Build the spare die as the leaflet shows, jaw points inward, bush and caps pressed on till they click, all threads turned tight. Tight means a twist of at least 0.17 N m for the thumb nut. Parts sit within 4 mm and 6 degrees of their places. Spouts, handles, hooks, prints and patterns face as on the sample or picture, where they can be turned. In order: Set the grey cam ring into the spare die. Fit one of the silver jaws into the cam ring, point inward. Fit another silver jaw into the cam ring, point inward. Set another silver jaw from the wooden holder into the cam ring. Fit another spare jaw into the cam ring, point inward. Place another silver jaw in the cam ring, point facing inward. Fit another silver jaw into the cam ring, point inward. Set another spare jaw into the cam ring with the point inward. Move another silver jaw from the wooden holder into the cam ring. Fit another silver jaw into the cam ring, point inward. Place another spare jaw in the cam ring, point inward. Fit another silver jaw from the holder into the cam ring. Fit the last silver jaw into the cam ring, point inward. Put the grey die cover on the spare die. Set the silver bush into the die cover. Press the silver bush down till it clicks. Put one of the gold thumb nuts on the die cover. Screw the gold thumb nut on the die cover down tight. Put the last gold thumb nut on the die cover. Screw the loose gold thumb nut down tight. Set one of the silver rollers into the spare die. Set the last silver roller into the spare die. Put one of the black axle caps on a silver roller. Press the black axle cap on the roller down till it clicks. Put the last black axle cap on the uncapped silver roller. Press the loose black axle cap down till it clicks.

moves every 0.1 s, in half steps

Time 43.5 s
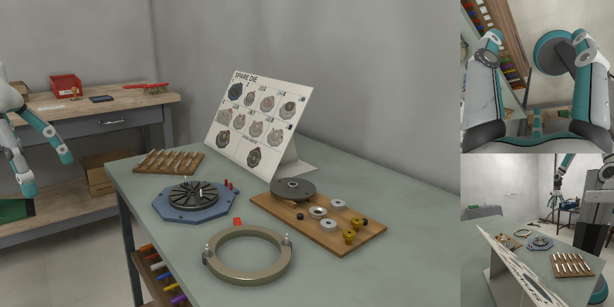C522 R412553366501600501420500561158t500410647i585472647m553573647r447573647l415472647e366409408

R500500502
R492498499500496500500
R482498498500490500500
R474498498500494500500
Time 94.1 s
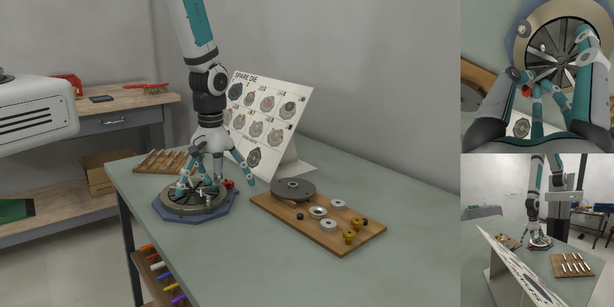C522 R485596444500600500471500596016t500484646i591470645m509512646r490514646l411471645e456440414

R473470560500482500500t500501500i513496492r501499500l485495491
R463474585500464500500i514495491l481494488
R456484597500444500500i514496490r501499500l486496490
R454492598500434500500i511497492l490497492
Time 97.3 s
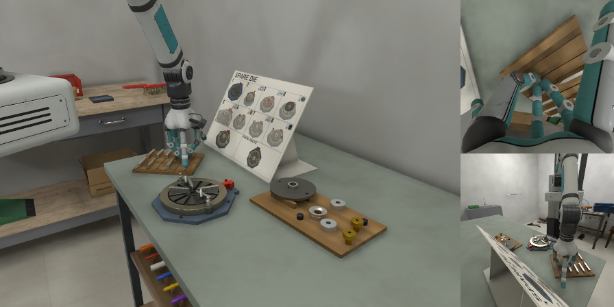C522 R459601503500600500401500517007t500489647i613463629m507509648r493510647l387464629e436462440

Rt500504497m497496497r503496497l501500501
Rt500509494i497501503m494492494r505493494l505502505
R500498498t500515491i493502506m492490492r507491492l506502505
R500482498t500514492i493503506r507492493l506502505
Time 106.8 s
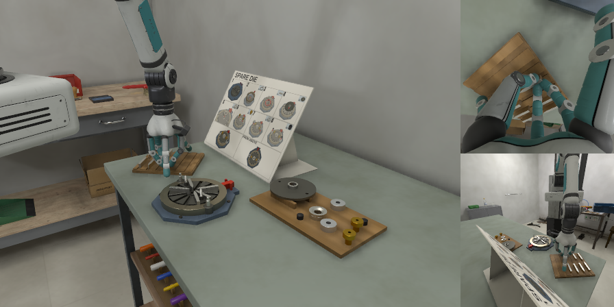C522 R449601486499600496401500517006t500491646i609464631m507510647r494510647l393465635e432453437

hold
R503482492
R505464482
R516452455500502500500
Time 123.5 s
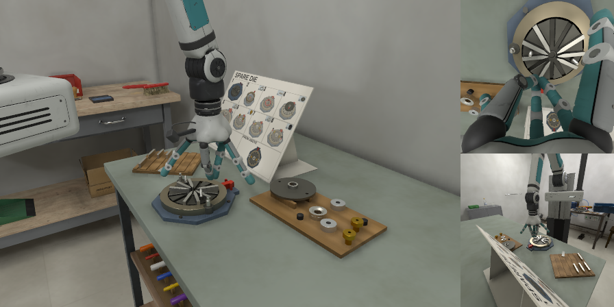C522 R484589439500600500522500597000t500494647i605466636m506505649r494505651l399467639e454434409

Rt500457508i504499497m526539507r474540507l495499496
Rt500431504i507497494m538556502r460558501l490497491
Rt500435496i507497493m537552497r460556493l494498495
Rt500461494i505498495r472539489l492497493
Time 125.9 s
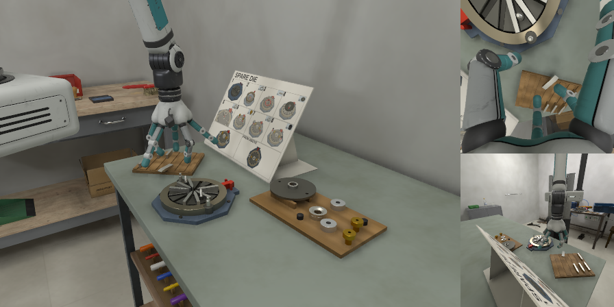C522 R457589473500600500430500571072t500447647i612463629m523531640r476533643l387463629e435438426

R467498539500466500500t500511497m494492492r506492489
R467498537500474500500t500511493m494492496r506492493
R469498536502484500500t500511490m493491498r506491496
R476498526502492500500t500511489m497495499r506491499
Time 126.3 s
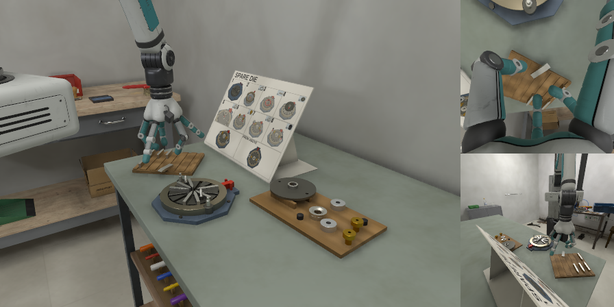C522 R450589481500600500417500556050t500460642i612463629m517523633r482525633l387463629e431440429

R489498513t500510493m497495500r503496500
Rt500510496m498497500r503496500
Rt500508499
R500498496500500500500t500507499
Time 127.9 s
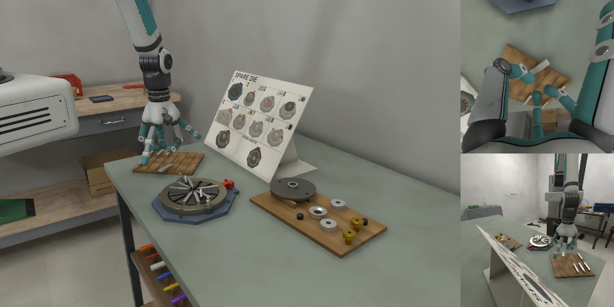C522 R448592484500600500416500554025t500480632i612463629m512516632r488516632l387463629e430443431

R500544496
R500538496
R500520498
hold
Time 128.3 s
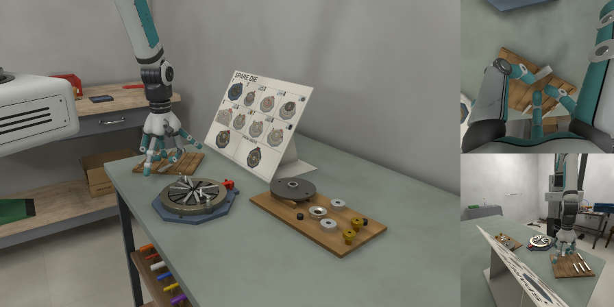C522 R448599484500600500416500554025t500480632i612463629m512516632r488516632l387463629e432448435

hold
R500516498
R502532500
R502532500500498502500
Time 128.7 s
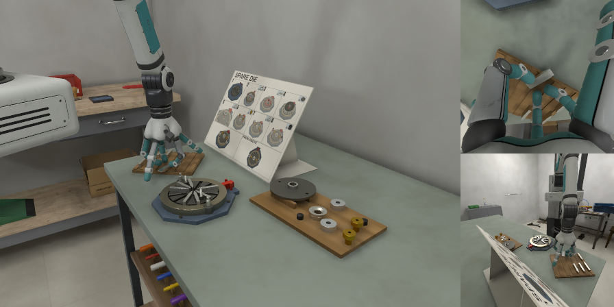C522 R448604484500600500416500554025t500480632i612463629m512516632r488516632l387463629e432451436

R502520500
R500510498
hold
hold
Rt500501500m499499500r501499500
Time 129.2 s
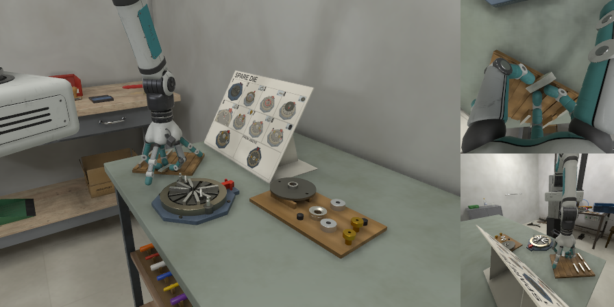C522 R448606485499600500415500553024t500480632i612463629m512516632r488516632l387463629e433454437

Rt500505500m498496500r503496500
hold
Rt500504500m497496500
Rt500504500m497496500r503496500
Rt500499500m500501500r500500501
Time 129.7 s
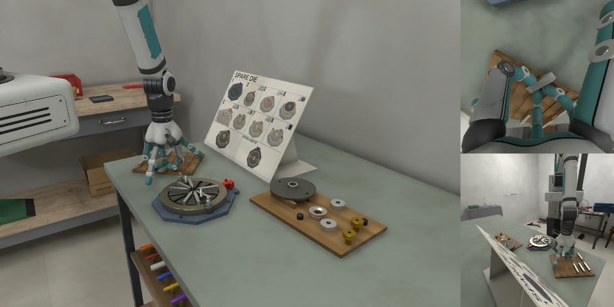C522 R448606485499600500415500553016t500484633i612463629m509513633r491513633l387463629e433454437

Rt500502499i499501502m499499499r501499499l501500501
Rt500503497i496502504m499498497r501498497l504501504
Ri494502505l507502506
R500494496i494502505m498497498r502497498l507503506
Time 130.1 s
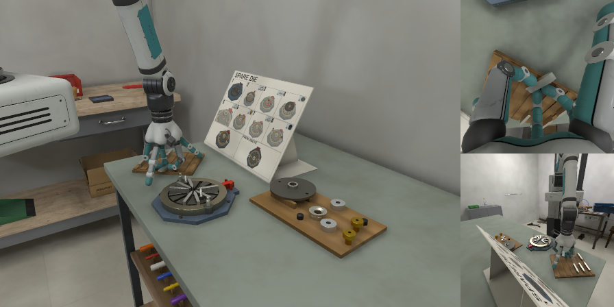C522 R448606485499600500415499553015t500485632i610465632m509513632r491513632l390464632e433454437

R500490498i494502505l506502505
R500484498i494502505l506502505
R500482498i494502504m499498499l506502505
R500480496t500503499i494502504l504501503
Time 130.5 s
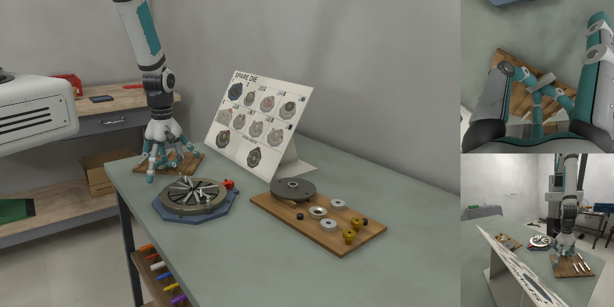C522 R448603485499600500415500553014t500485632i603467638m509513632r491512632l397466637e432452437

R500480496i494502504l501500501
R502486498i493502504
hold
hold
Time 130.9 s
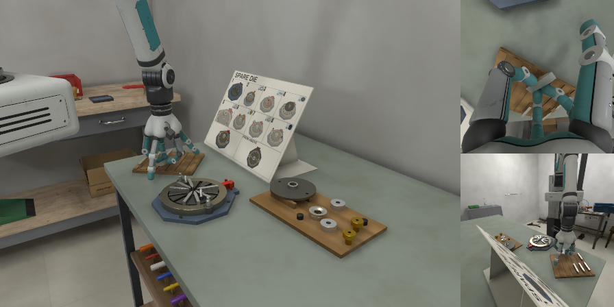C522 R448601485499600500415499553015t500485632i595469642m509513632r491513632l398467639e432450436

hold
Ri502499499l499500499
Ri504499498
hold
Ri503499498
Rl499500499
Ri502499499
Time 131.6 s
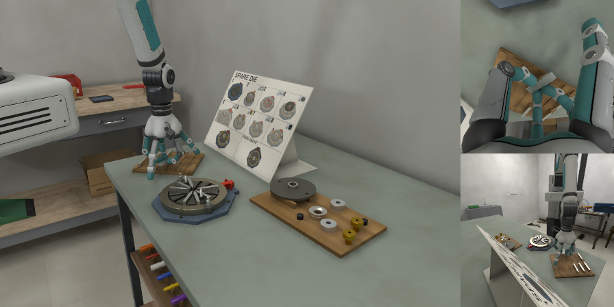C522 R448601485499600500415500553015t500485632i599468640m509513632r491513632l397467637e432450436

Ri502499498
Ri502499498l499499499
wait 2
Ri503499498l499500499
Ri504499497
Rl499500499
Ri504499497
Ri504499497l499500499
hold
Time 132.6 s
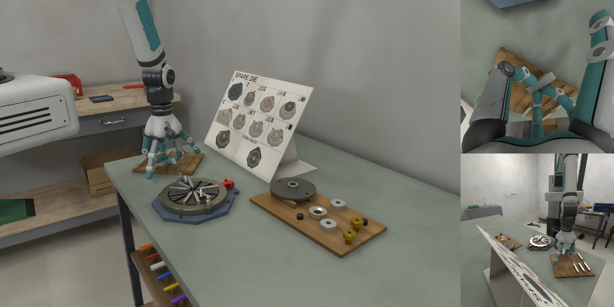C522 R448601485499600500415500553015t500485632i606466634m509513632r491513632l395466635e432450436

Ri504499497l499500499
hold
hold
R480494498500514500500
R460490499500532500500
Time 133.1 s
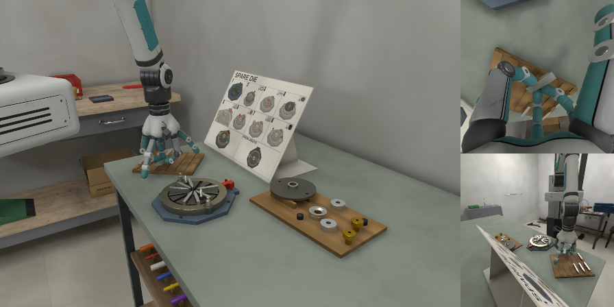C522 R446600485499600500420500560015t500485632i609465632m509513632r491513632l394466635e431450436

R454490498500558498500
R458494498500580500500
R462496499500590500500
R466498499500592500500
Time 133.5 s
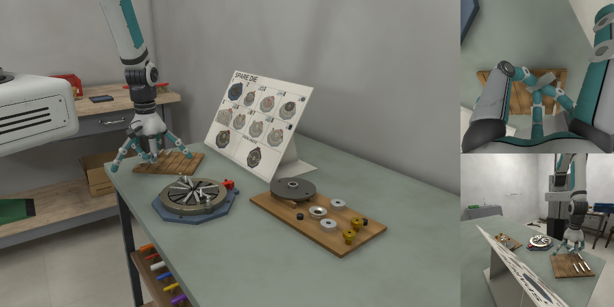C522 R437600485500600500467500594015t500485632i609465632m509513633r491513632l394466635e425448436

R466498499500592500500
R466498497500592502500
R464498497502590502500
R466498499500590500500
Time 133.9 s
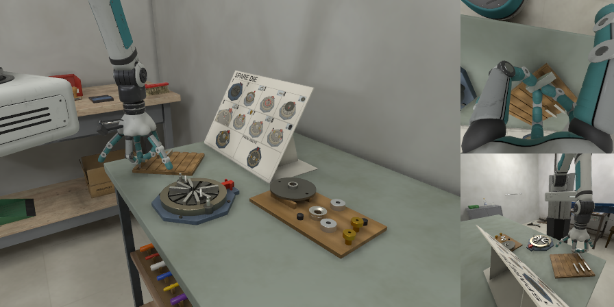C522 R429600485500600500534500594015t500485632i609465632m509513633r491513632l394466635e421447437

R466498499500592500500
R466498497500592500500
R464500497500592500500
R466502499500592500500
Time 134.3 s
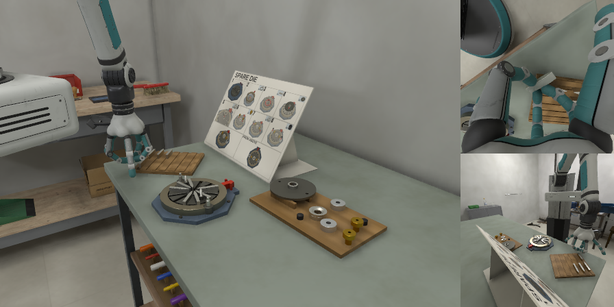C522 R421600485500600500586500551015t500485632i609465632m509513633r491513632l394466635e416447438

R466506499500592500500
R466512497500590500500
R464522497502574500500
R464530499502556500500
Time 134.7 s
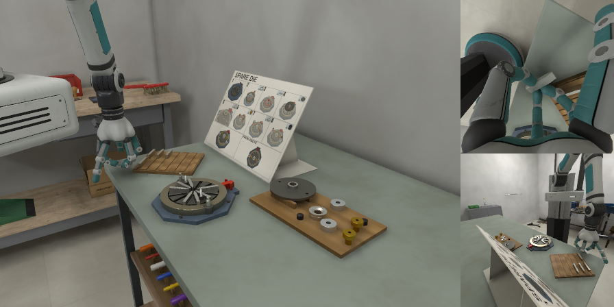C522 R413604486500600500600500493015t500485632i609465632m509513633r491513632l394466635e412450439

R476530498500532502500
R490524497
R498512498
hold
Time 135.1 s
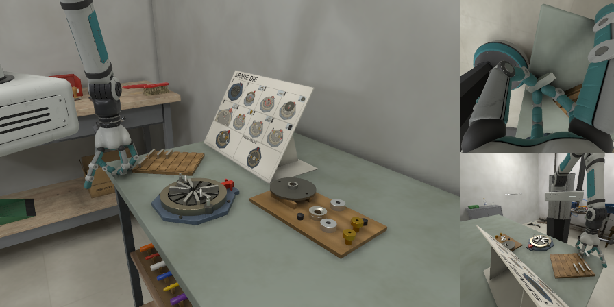C522 R411609486500600499599500483015t500485632i609465632m509513632r491513632l394466635e410454442

hold
hold
Rt500502499i501499499r501498499l498499498
R500498498500498498500t500501500i500500499m500499500r500499500l499500499
R500498498500500498500t500499500i499500500m500501500r500501500l501500500
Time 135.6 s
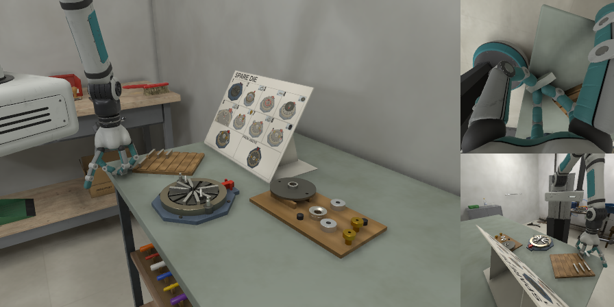C522 R411609486500600499599500484015t500485632i609464631m509513633r491513633l393466634e410454442

Ri500500501l501500501
Rt500499499m501501499r499501499
R502498498502498500500t500499500m501501500
R502498498502500500500t500497500m502503500r498503500
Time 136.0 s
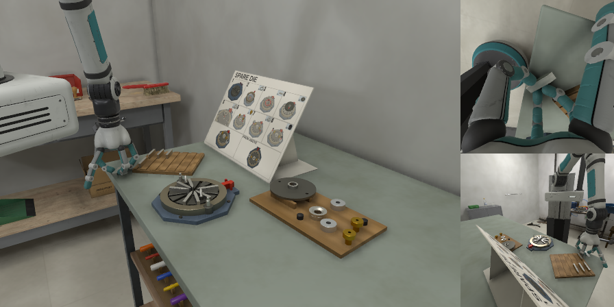C522 R411609486500600500599500484017t500484632i610464632m510514632r490514632l394466634e409454442

R500496496t500495500i500500499m503504500r497504500l498500499
R500484496i502500498l495499497
R500468496i503499497m502502500r498502500l495498496
R500438498l496498497
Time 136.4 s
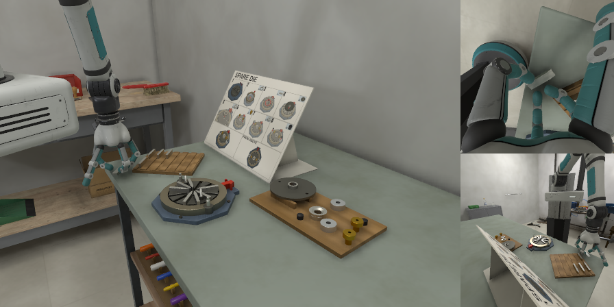C522 R411606486500600500599500484027t500479632i611464631m512517632r488517632l389464631e409451440

R500414498l498499498
R500418496l496499496
R500438496i501500499l497499497
R500464500
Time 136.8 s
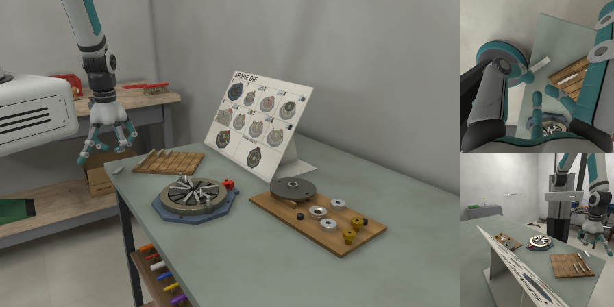C522 R411590486500600501599500484027t500479632i612464630m513518632r487518632l389464631e409439433

Rl498499498
hold
hold
Rt500500501r500500501l499500499
Rt500492507m505506507r495506507
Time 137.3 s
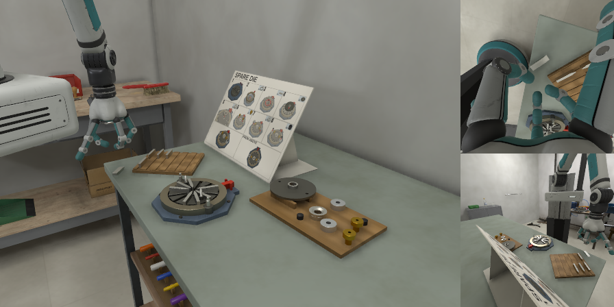C522 R411588486500600500599500484027t500479632i613464629m513518632r487518632l387463629e409439432

Rt500473515m517523516r483523516
Rt500449516m530542516r470542516
Rt500444508m532544508r468544508
Rt500460500m526536499r474536499
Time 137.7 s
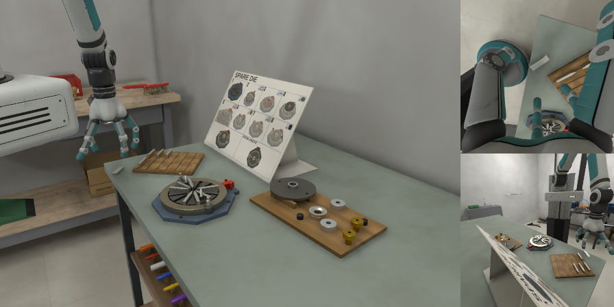C522 R411588486500600500599500484116t500433651i613464629m538553650r462553651l389464631e409439432

Rt500477496
hold
hold
R516498499499502494500t500505500m499499500r500499500
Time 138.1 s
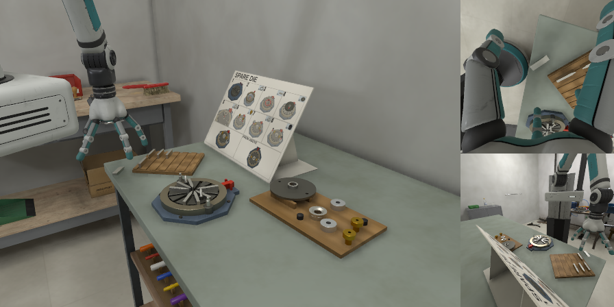C522 R411588486500600500599500484158t500410647i613464629m552572647r448573647l389464631e409439432

R532498501497502486500t500514500m497496500r503496500
R538498501498500482500t500514500m495493500r505493500
R536500501498500482500t500510499m494492499r506492499
R522498500499500488500t500505499m494491499r506492499
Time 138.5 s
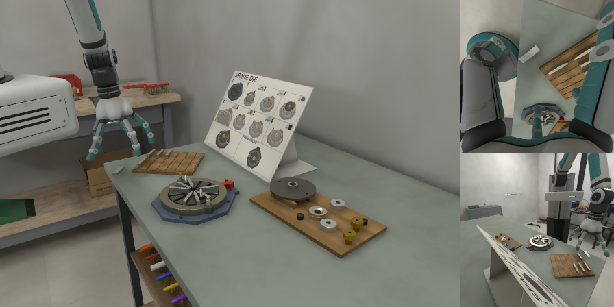C522 R419589487512599498598488483142t500425647i613464629m547565647r452566647l389464631e409440433

Rt500504500m494491500r506492500
Rt500504500m494491500r506491500
Rt500504500m493491500r507491500
Rt500506500m493491500r507491500
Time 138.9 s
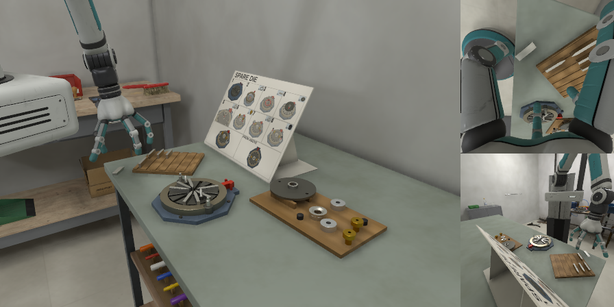C522 R419588487514599498598486483122t500430647i613464629m540555647r460555647l389464631e409440433

Rt500506500m497496500r506492500
Rt500507500m497496500r503496500
Rt500507500m498496500r502496500
Rt500497500m499498500r501498500
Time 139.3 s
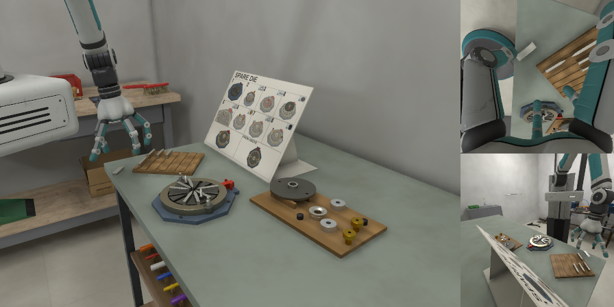C522 R419588487514599498598486483106t500438647i613464629m536549646r465549647l389464631e409440433

Rt500501500i498501502m496495500r504495500l501500500
Rt500499500i500499500m499499500r501499500l498499498
Rt500505500
Rt500501500i501499499
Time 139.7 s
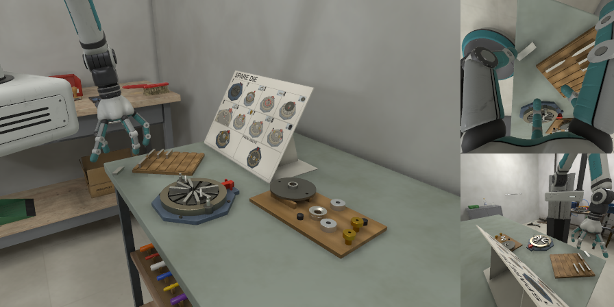C522 R419588487514599498598486483101t500438647i613463629m534546646r467546647l389464631e409440433

R500502498t500504500i499501501m498498500r501498500l499500499
R500516496t500502500i500501500m500501500r499501500l499500499
R500530496t500503500i500500501m499499500r501499500l500501500
R500536498i501500499m501501500r499501500l499500499
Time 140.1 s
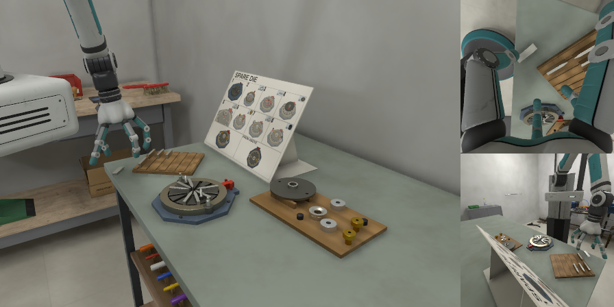C522 R419592486514599497598486483099t500441647i612464629m533546646r467546647l388464629e409443435

R500534500
R500520496r499501500
hold
hold
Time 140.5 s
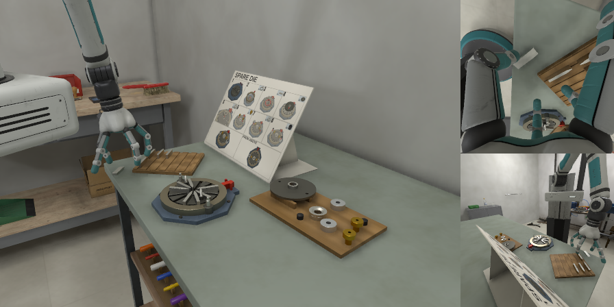C522 R419597486514599498598486483099t500442647i613464629m534547647r466546647l387464629e409446437

hold
R504510498
R506522499
R504528498
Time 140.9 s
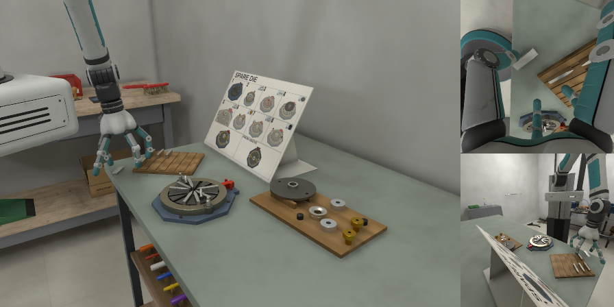C522 R420599486514599498598486483099t500442647i613464629m534547646r466547647l387464629e410448439

R504526496
R510516495
R519504494
R525500492
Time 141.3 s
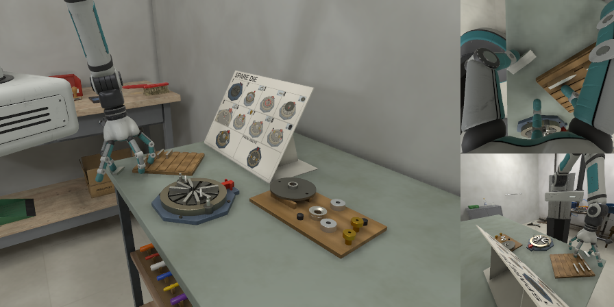C522 R422603486514599498598486483100t500442647i613464629m534547646r466547647l387464629e411451440

R527500492500500500500
R527498494
R525498494
R525498494
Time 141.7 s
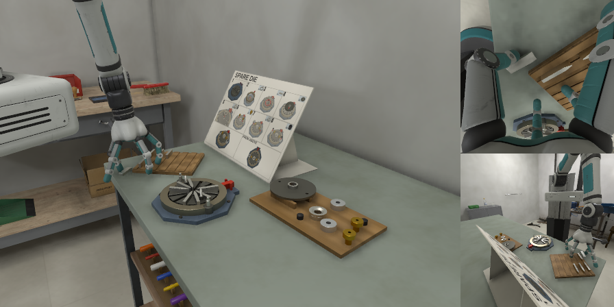C522 R428603485513599498598486483100t500442647i613464629m534547646r466547647l387464629e415451440

R523498492
R519498494
R512498495
R508496497
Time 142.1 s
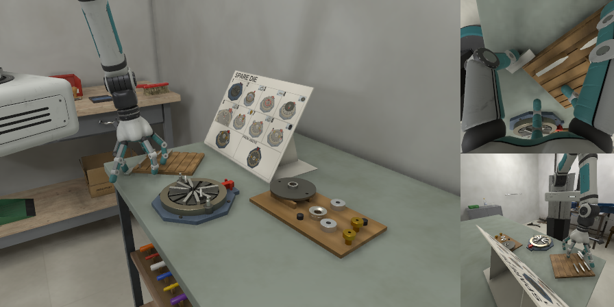C522 R431603484514599498598486483100t500441647i613464629m534547646r466547647l387464629e417450439

R508494497t500502500
R508492499
R506490497t500503500
R508490497
